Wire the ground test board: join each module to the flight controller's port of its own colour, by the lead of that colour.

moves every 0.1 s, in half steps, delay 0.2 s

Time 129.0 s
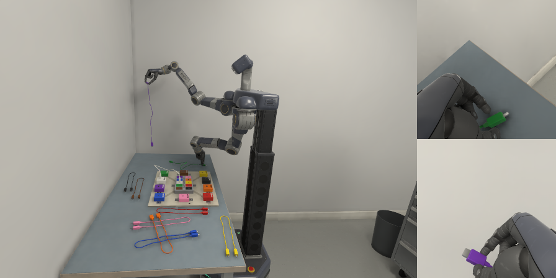C516 R385520683453586482415450483006t516531625i516559626m506544565r490542558l479541553e482546693 L497669659513599498485500401013t515473625i515434625m507457572r490461563l478461557e546610592

R525534424507488497500t500510498i501491497 L499444449500488498500r500499501e520514486
R524548429507484495500t501511497i502490496m500501499r500501499l500500499 L497446413500482498500r500499501l500500501
R520558439507482495500t501513496i502488496r500501498 L494454390498478500500
R516566448509480496500t501514496i502487496e504546501 L493464382498476500500
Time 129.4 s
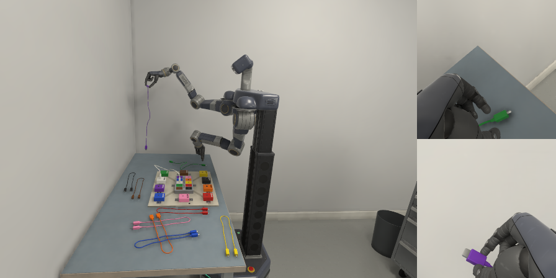C516 R390525667455588482415452477006t516531625i516559625m506544565r490542558l479541553e481553692 L497657654514599499489500401013t515473625i515434625m507456574r490460565l479461559e550611591

R513574460511476496500t501512496i502488496m500500499l500500499 L494472378500476498500
R511578470513474495500t500507498i501492497 L492474377500476498500
R510582475515472495500i501493498 L492478377498476500500
R510582475515470497500m500500501r499500501l500500501 L493480375498476500500
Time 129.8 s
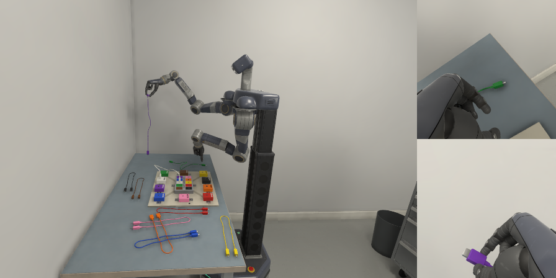C516 R393542655462591482420458458005t516531625i516559625m506545563r490543556l478541551e481564692 L495647625514599502510501400013t515473625i515434625m507456574r490460566l479461560e557618582

R513586470517468498500 L493482375498474498500e499524457
R515594462519464498500 L493484375498474498500e494520462
R518600455522460501500 L493486374498476500500e490514471
R521604451524458503500 L493486374498476500500e482512478
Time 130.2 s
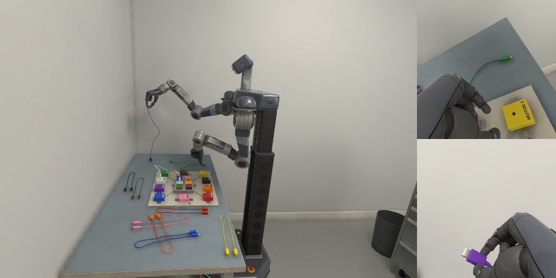C516 R396562649468594486432466435006t516531625i516560625m506545564r490543557l478541552e482574690 L492643599513599505529500404013t515473625i515434625m507456574r490460566l479461560e559623572

R522608447523458505500 L495486376500474500500e474516470
R522608446523458507500 L495488376500474500500e476526431
R525604442523460509500 L495490376498474498500e485530384
R526604440520462511500i501492497m500500501 L495490374498474498500e497522364
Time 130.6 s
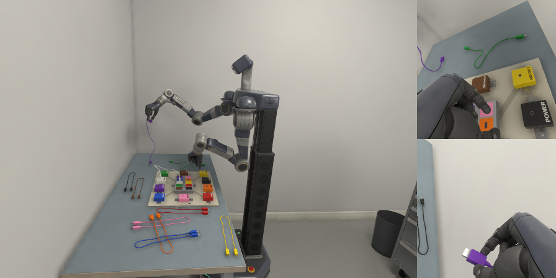C516 R400586639468595492457479412006t516531625i516560626m506545564r489543557l478541552e484585687 L490639571512599507547501412013t515473625i515434625m507456574r490460566l479461560e556626566

R528606441518462512500i501493498 L495490376500474500500e503510376
R527604443515464514500 L492490377500476500500e503500392
R524606448513470513500r500500501 L492490377500476500500e508492399
R523608450512474511500 L492490379500474502500e513486405
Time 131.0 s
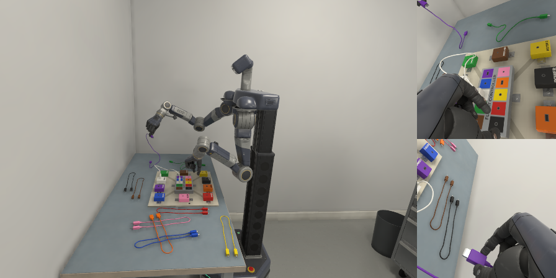C516 R405610626462592496487491401006t516531625i516560625m507545565r489543557l478541552e487596682 L488637544511599509564500423013t515473625i515434625m507456574r490460566l479461560e554631540

R523610452508478510500 L494492378500474500500e513482415
R520612457506484510500 L494492378500474500500e508478426
R518612467505488507500 L493492382500476500500e506476434
R513608476i501492497 L494494388498476500500e503474439
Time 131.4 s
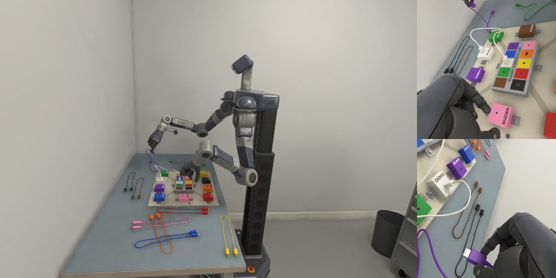C516 R409635615455589496506498400006t516531625i516560625m507545565r490543558l478541552e493606676 L486635516509599511577500437013t515473625i515434625m507456574r490460566l479461560e556628519

R509590488500498502500r500500499 L495494411498480502500e502478453
R505568495t501508498i501491497 L497496438498486502500
R502536500t501507498i501493498m500500499 L499498467
R502510502500500500500
